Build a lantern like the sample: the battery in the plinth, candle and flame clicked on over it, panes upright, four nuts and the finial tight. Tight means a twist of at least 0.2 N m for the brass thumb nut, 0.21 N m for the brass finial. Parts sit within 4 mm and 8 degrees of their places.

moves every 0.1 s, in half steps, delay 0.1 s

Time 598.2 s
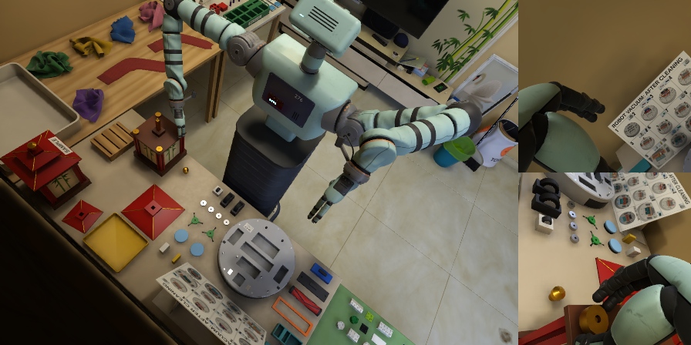C558 R475782456500600499525499403034t513516605i520562606m505562606e463678519 L580671330500600499561501579080t513510603i518411604m503410605e663623378

R503496501502424499500
R500498504503410501500
R499498503503404501500
R500498500503402501500e477500422
R500498500503400501500e482508431
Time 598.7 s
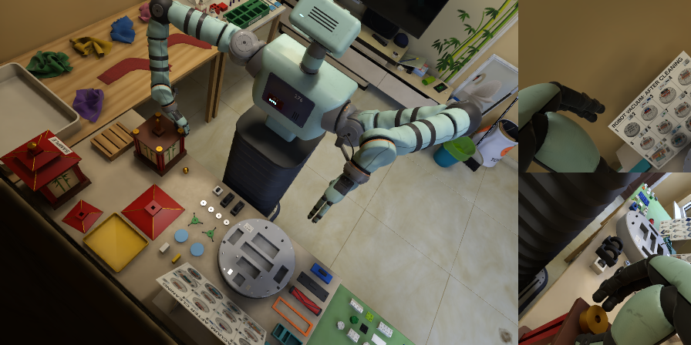C558 R475782456500600499588499453034t513516605i520562606m505563606e453674496 L580671330500600499561501579080t513510603i518411604m503410605e663623378

R500498500503400501500e486512433
R500498500503402501500
R500496500501424502500
R502496499501464502500
hold
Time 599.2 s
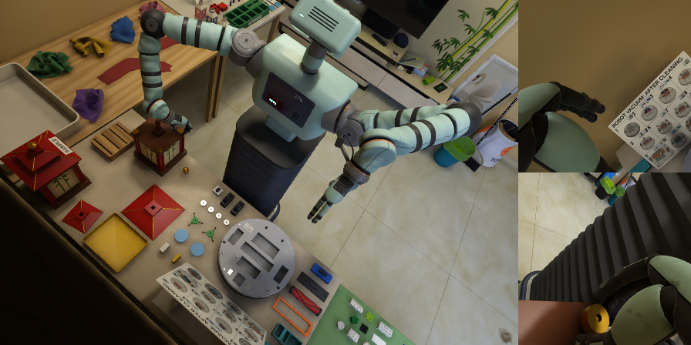C558 R475782456500600499596500528034t513516605i520562606m505563606e451675482 L580671330500600499561501579080t513510603i518411604m503410605e663623378

hold
hold
R501498502500498500500t500506500i500494500m500494500
hold
Rt500506500i500493500m500494500
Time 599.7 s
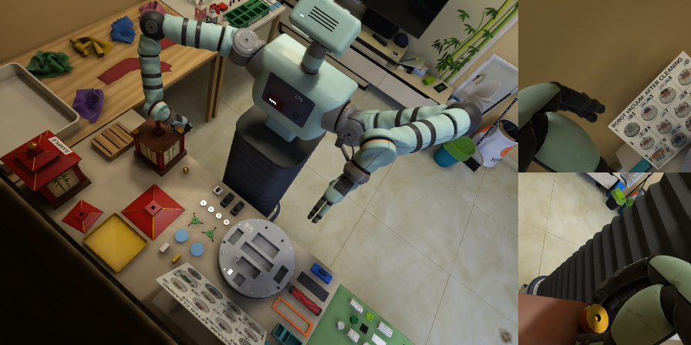C558 R475782456500600500595500533031t513517605i520561606m505561606e451675481 L580671330500600499561501579080t513510603i518411604m503410605e663623378

Rt500505500i500493500m500494500
Rt500502500i500493500m500494500
Ri500497499m500499499
Rt500507498i499496498m500498498
Rt501512497i499494498m500496498
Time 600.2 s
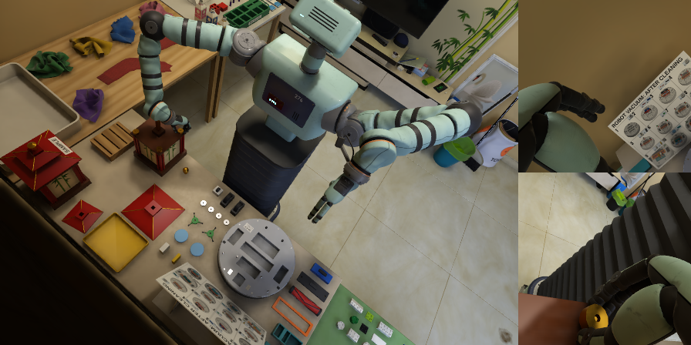C558 R475782456500600500594500533020t513521605i520554606m506554606e451675481 L580671330500600499561501579080t513510603i518411604m503410605e663623378

Rt501515496i499492498m499494498
hold
Rt501514496i499491497m500493498
hold
Rt501514496
hold
R501498502500524500500
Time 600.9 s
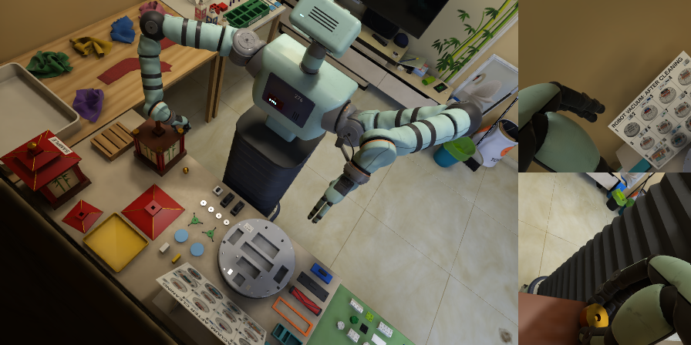C558 R475782456500600500594500533018t513523605i521553606m506554605e451675481 L580671330500600499561501579080t513510603i518411604m503410605e663623378

R503498501500564500500
R503498501500590500500
R501498502500598500500
R502498499498600501500
R502498499498600501500
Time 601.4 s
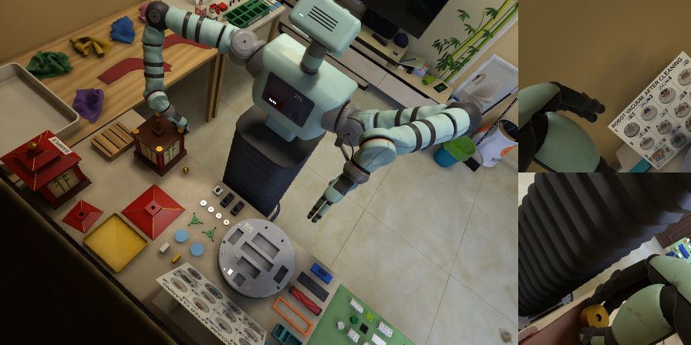C558 R475782456500600500589500454017t513523605i521552605m506554605e454675499 L580671330500600499561501579080t513510603i518411604m503410605e663623378

R501496497497596499500
R501498497497594499500
R501498497498586501500
R500498500500568500500t502514496i498494499m499495498
R500498500500554500500t502516495i498494498
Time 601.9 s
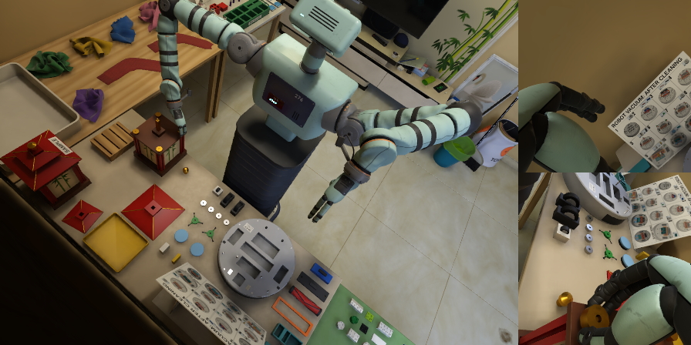C558 R475782456500600500526500404017t513523604i521552605m506554605e462678517 L580671330500600499561501579080t513510603i518411604m503410605e663623378

R501498497498550501500t503515496i498493498m499494497
R501498497498560501500m500493497
R499498498498580501500t502514496
R500498500498594501500
R500498500498600501500
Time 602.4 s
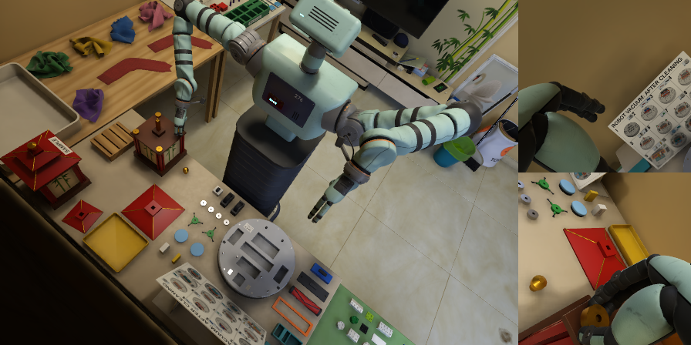C558 R475782456501600500460501408017t514523604i520553606m506554605e475691533 L580671330500600499561501579080t513510603i518411604m503410605e663623378

R499498498498600501500
R499498498499600503500
R500498500501580502500
R502498499501540502500
hold
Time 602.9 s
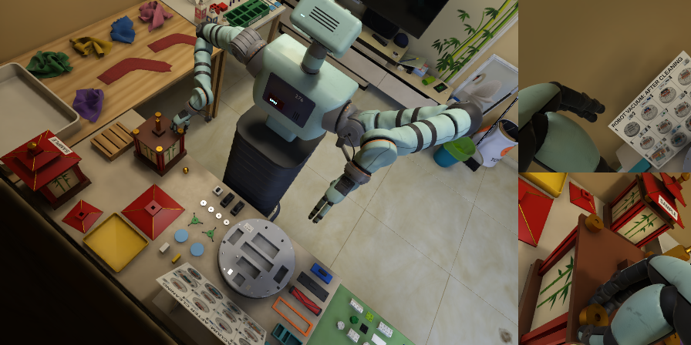C558 R475782456500600500408500461017t515523604i520553606m506554605e494718538 L580671330500600499561501579080t513510603i518411604m503410605e663623378

hold
hold
R500498500498496501500t500508498i499495499m500497499
R500498500500492500500t500501500i500499500m500499500
R499498498500492500500t500499500i500501500m500501500
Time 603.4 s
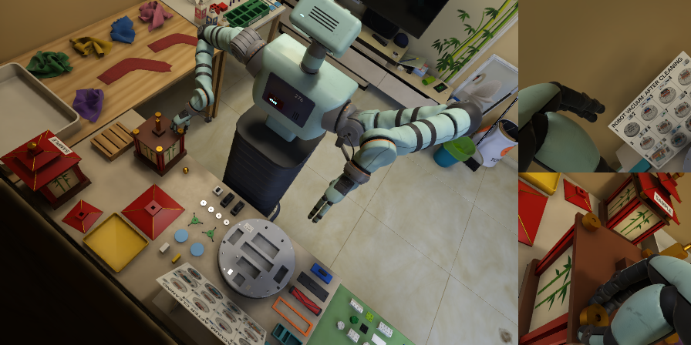C558 R475782456500600500409500459018t515523605i521554606m506554605e493717538 L580671330500600499561501579080t513510603i518411604m503410605e663623378

R499498498500486500500t500498500i500501500m500501500
R500498500500454500500t500498500i500502500m500502500e450432503
R502498499500420500500t500498500i500503500m500503500
R501498497499404498500t499494500i500508500m500507500
R499498498499402498500t498495500
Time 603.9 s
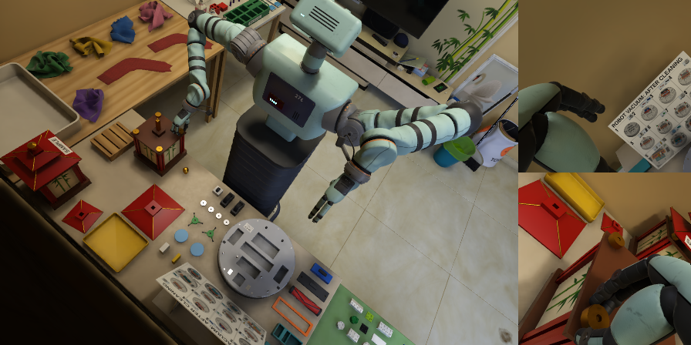C558 R475782456499600500443500418027t515519605i521558606m506558606e480698536 L580671330500600499561501579080t513510603i518411604m503410605e663623378

R500496500499402498500t498498500i499505499
R502496499499404498500i499501499
R500496500499424498500
R498494501499444498500
R500494500502452499500
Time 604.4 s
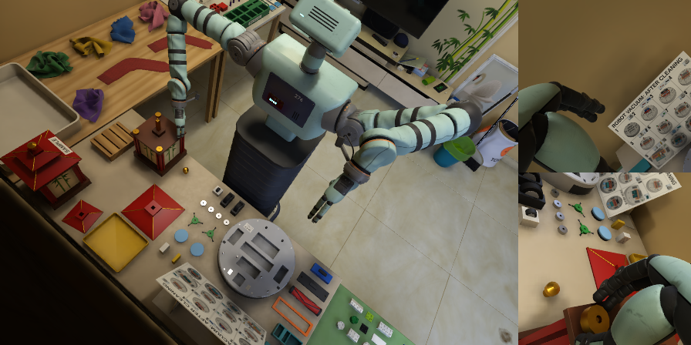C558 R475782456499600499516499401033t513517605i520562605m506562606e465680522 L580671330500600499561501579080t513510603i518411604m503410605e663623378

R500496500502454499500
R501496502499442498500e467472433
R503496501500426500500
R502498503503414501500
R501498502503406501500
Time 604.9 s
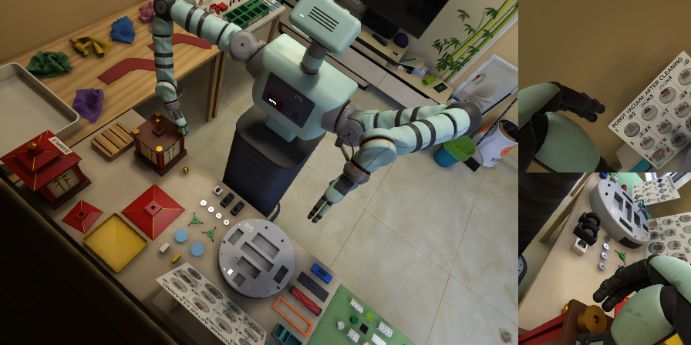C558 R475782456499600498571499429033t513517605i520562605m506562606e456674504 L580671330500600499561501579080t513510603i518411604m503410605e663623378

R501498502503402501500e478504429
R501498502503400501500
R501498502503402501500e485512431
R500496500503402501500e489512434
R500496500503420501500e493510445
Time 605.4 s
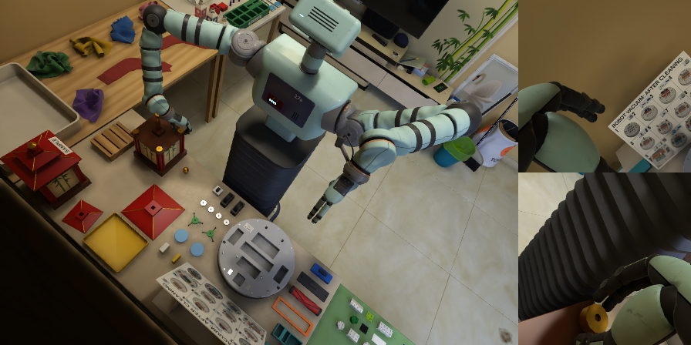C558 R475782456500600499600500505033t513517605i520562605m506562606e452675489 L580671330500600499561501579080t513510603i518411604m503410605e663623378

R500498500503458501500
hold
hold
hold
Rt500506500i500496500m500494500
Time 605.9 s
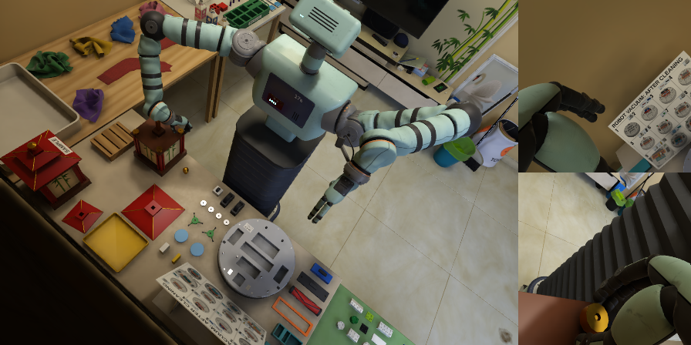C558 R475782456500600500595500533033t513517605i520562605m506562606e451676482 L580671330500600499561501579080t513510603i518411604m503410605e663623378

R503498501
Rt500506500i500495500m500494500
Rt500505500i500496500m500494500
Rt500500499i500496500m500494500
Ri500495500m500499499
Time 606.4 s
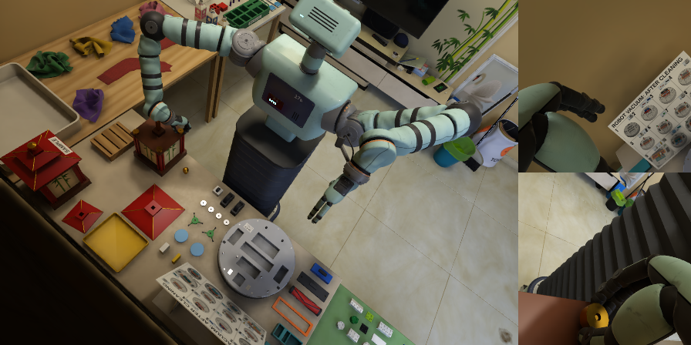C558 R475782456500600500595500533021t513522605i520555605m506555606e451676482 L580671330500600499561501579080t513510603i518411604m503410605e663623378

Ri500495500
Rt500506499i500499499m499496498
Rt501511498i500498499m499493498
Rt501512498
R500496500498520501500i499497499
R503498501498560501500t500509498
R503498501500588500500t500510497i499495498m500492497
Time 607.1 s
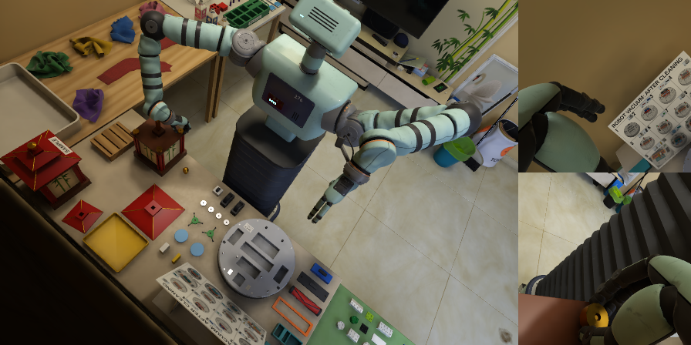C558 R475782456500600500598500520018t514524604i520555605m505554606e451676487 L580671330500600499561501579080t513510603i518411604m503410605e663623378

R503498501500598500500i499496499m500493498
R503498501500600500500t500512497
R502496499497600499500t500513497i499496499m500493498
R502498499497598499500t501514496i500495499m500492497
R502498499498596501500
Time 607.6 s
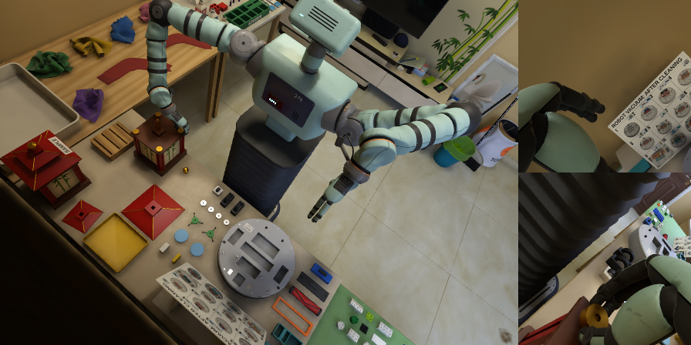C558 R475782456500600500574500432018t513523604i520554605m506553606e457675507 L580671330500600499561501579080t513510603i518411604m503410605e663623378

R501498497498588501500
R502498499500572500500m499493497
R502498499500558500500
R502498499500554500500
R502498499498566501500
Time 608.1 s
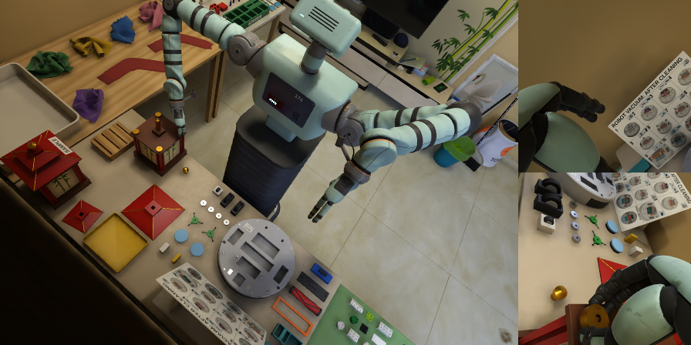C558 R475782456500600501511501401018t513523604i520553605m505553606e466681523 L580671330500600499561501579080t513510603i518411604m503410605e663623378

R502498499498586501500
R500498500498596501500
R502498499498600501500
R502498499499602503500
R502498499501600502500
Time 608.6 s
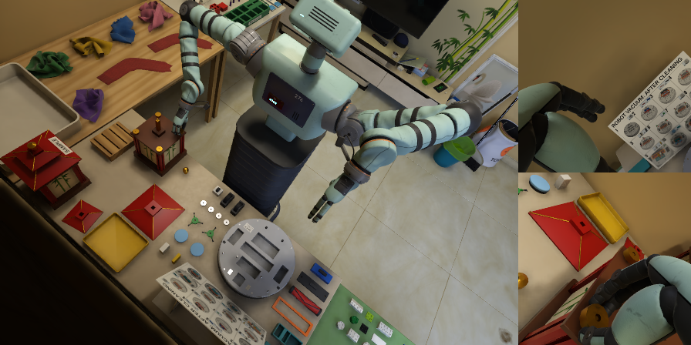C558 R475782456501600500432500426018t513523604i520553605m505554605e482703537 L580671330500600499561501579080t513510603i518411604m503410605e663623378

R502498499501572502500
R502498499501532502500
hold
hold
hold
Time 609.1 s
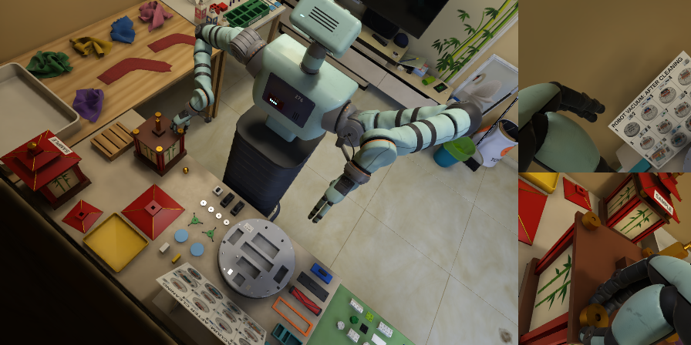C558 R475782456500600500408500461018t513523604i521554605m505554606e491716537 L580671330500600499561501579080t513510603i518411604m503410605e663623378

hold
hold
R498498497
hold
hold
hold
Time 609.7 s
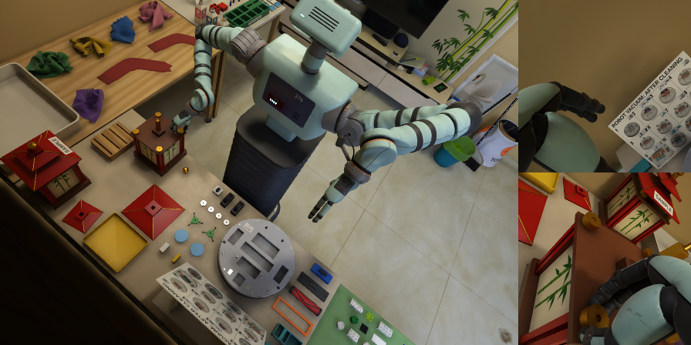C558 R475782456500600500408500461018t513523604i520553605m505554605e491717537 L580671330500600499561501579080t513510603i518411604m503410605e663623378

Rt501513497
R499498498500498500500t501506499i499498499m500497499
R499498498500494500500t500500499i500501500m500501500
R501498497500492500500t500499500
R499498498500486500500t500499500i500502500m500502500
R499498498500454500500t500499500i500503500m500502500
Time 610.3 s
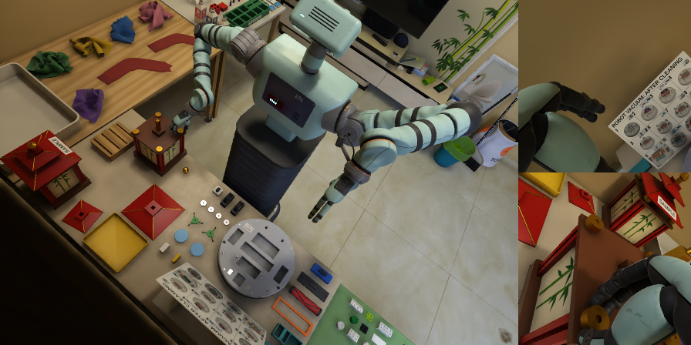C558 R475782456500600500410500456021t512521604i520554605m505555606e490715537 L580671330500600499561501579080t513510603i518411604m503410605e663623378

R502498499500420500500t500498500i500504500m500504500
R500496500499404498500t500495500i500506501m500507500
R498496501499402498500t500495500m500505500
R500498500499402498500t500497500
R503498501499404498500t501500500i500502500
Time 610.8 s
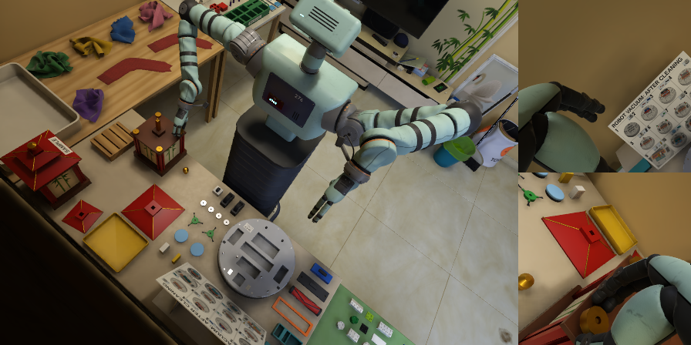C558 R475783456499600500477500403033t513515604i520561606m505562606e472689531 L580671330500600499561501579080t513510603i518411604m503410605e663623378

R500496500499422498500t500501500
R498496501501444497500
R498496501502452499500
R501496502500452500500
R501496502500440500500e468474435
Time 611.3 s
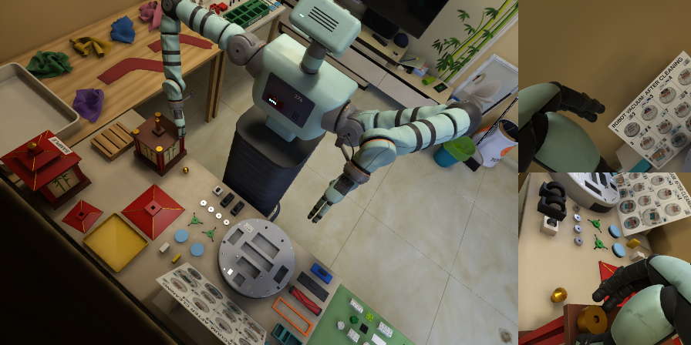C558 R475782455499600499534499406033t513516604i520562606m505562606e460677514 L580671330500600499561501579080t513510603i518411604m503410605e663623378

R501496502502422499500
R502498503503410501500
R499498503503404501500
R499498503503402501500
R501498502503402501500e483506428
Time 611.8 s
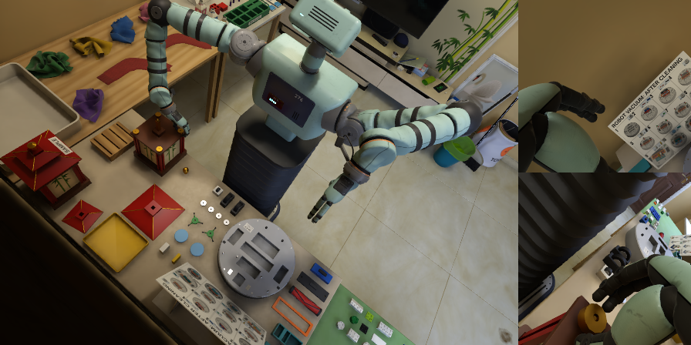C558 R475782456500600498593500463033t513516604i520562606m505562606e453674495 L580671330500600499561501579080t513510603i518411604m503410605e663623378

R503498501503402501500e486510433
R501498502503400501500
R500496500503426501500e492502443
R500498500503468501500
hold
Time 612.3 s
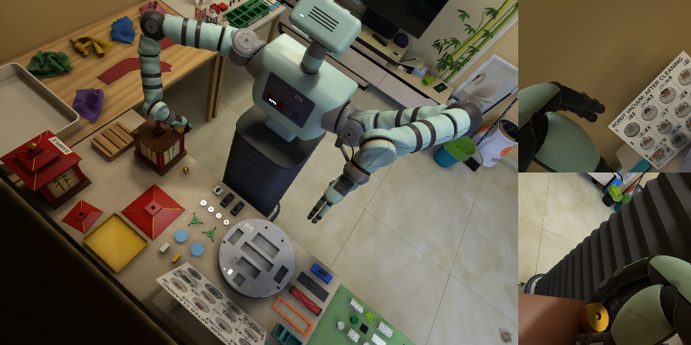C558 R475782456500600500595500531033t513516604i520562606m505562606e451676482 L580671330500600499561501579080t513510603i518411604m503410605e663623378

hold
hold
hold
R503498501
R504496502
hold
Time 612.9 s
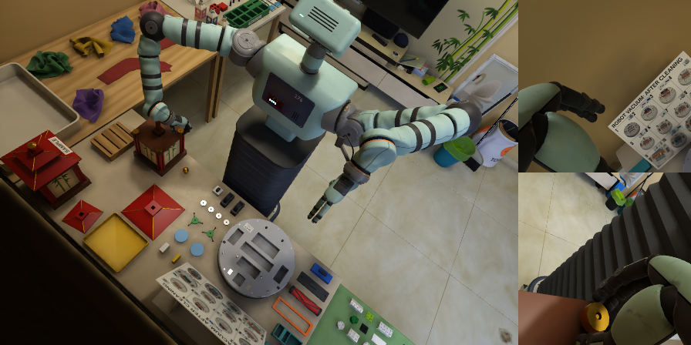C558 R475782456500600500595500532033t513516604i520562606m505562606e451676481 L580671330500600499561501579080t513510603i518411604m503410605e663623378

hold
Rt500501500i500498500m500499500
Rt500505500i500494500m500494500
Ri500494500
Rt500505500i500493500m500494500
Rt500504500i500493500m500494500
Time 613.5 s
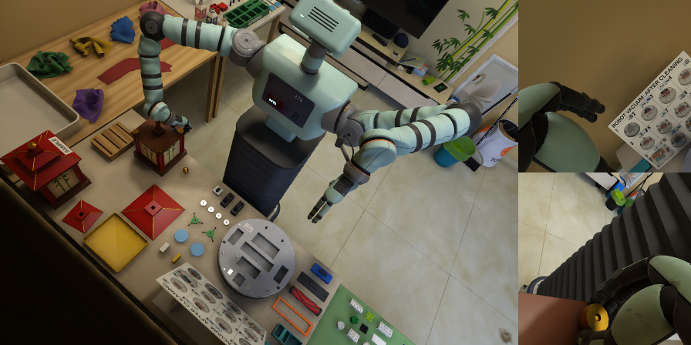C558 R475782456500600500595500532023t513521604i520556606m505556606e451676481 L580671330500600499561501579080t513510603i518411604m503410605e663623378

Rt500504500i500493500m500499500
Rt500501500i499497499m500498499
R500498500t500506498i499496498m500496498
Rt501511497i498494498m500494498
Rt501509497i499494498
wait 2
Rt500509498m500494498
R500498500498526501500t501511498i499493498
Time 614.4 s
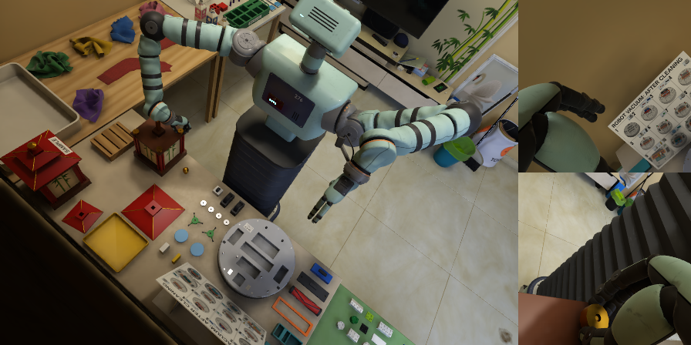C558 R475782456500600500595500532018t513523604i521553606m505554606e451676481 L580671330500600499561501579080t513510603i518411604m503410605e663623378

R502498499498568501500t501512497m500493497
R503498501500592500500i498492498
R501498502500598500500
R500498500500598500500m500495498
R502498499497600499500
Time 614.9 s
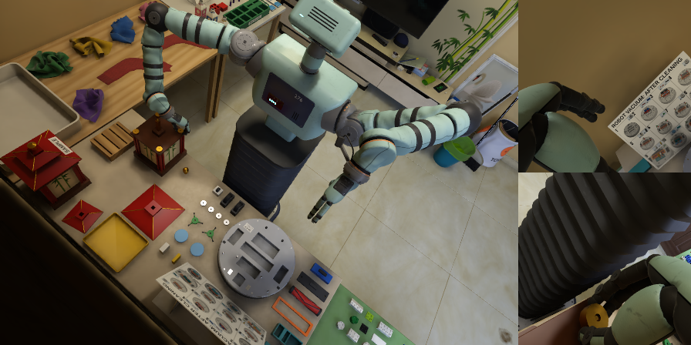C558 R475782456500600500596500471017t513523604i521553606m505553605e453676496 L580671330500600499561501579080t513510603i518411604m503410605e663623378

R502498499497598499500
R502498499498594501500
R502498499500584500500
R502498499500568500500
R502498499500556500500
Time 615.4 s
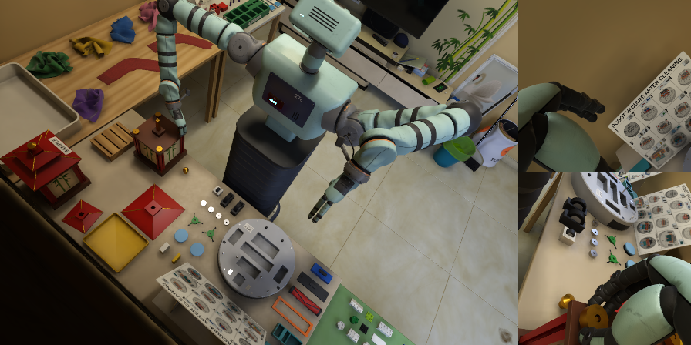C558 R475782456500600500530500405017t513523604i521552606m505553605e462678518 L580671330500600499561501579080t513510603i518411604m503410605e663623378

R502498499498552501500
R502498499498564501500e550548568
R502498499498584501500
R500498500498596501500
R500498500498600501500
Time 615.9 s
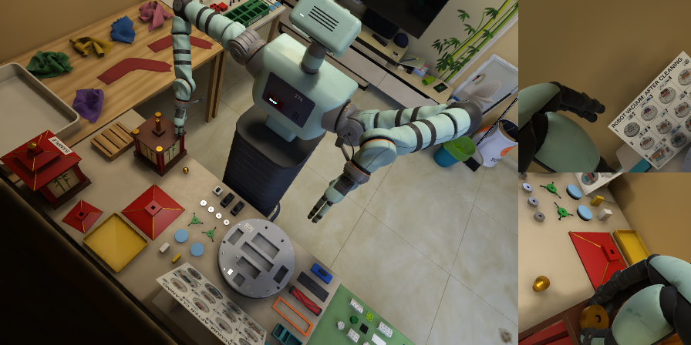C558 R475782456501600500465501406017t512523604i521552606m505553605e476692534 L580671330500600499561501579080t513510603i518411604m503410605e663623378

R502498499499600503500e579614530
R502498499501600502500
R502498499500574500500
R502498499499532503500
hold
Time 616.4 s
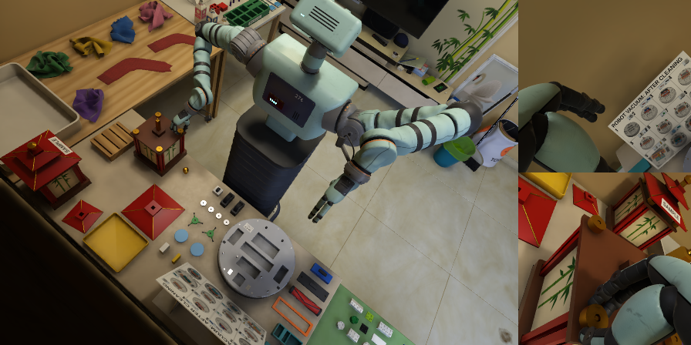C558 R475782456501600500408500460017t512523604i521553606m505553605e494718538 L580671330500600499561501579080t513510603i518411604m503410605e663623378

R502498499500500500500
Rt503513496i498492497
Rt503512497m500496499
R502498499500498500500t501506499i499496499m500498500
R502498499500494500500t499500500i500500501m500500499
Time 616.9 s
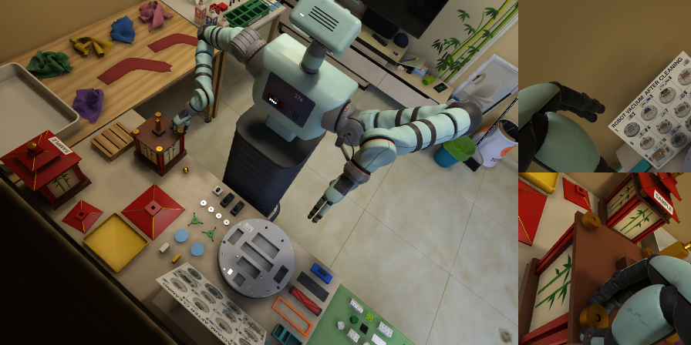C558 R475782456500600500408500461018t513523604i521553606m505553605e494718538 L580671330500600499561501579080t513510603i518411604m503410605e663623378

R502498499500492500500t500499500i500501500m500501500
R501498497500492500500t500498500i500501500m500502500
R499498498500468500500t500498500i500502499m500502500
R500498500500432500500t500497500i500503500m500503500e429402500
R500498500500410500500t500493500i500508500m500506500
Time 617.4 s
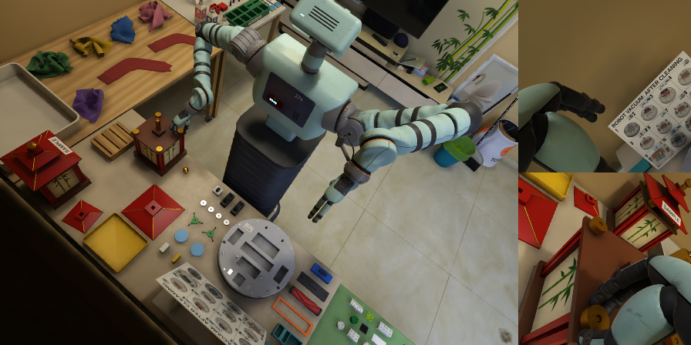C558 R475782456500600500414500448022t512521604i521555606m505556605e490713538 L580671330500600499561501579080t513510603i518411604m503410605e663623378

R500498500500402500500t500495500i499507500
R500496500499400498500t500498500
R502498499501402497500
R500498500501416497500
R497496502499438498500
